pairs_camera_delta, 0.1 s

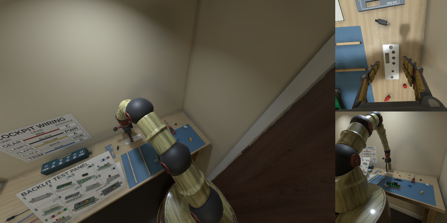R -331 228 1000, 0 71 70, -47 -62 62, 72. Base. Camera 1774, 0 -71 -71

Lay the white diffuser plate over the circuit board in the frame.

position x=-1 y=+14 z=+16 rotation rx=+0.1 ry=+0.0 rz=+0.1 | base forward=+0 left=+0 turn_left=+0.0
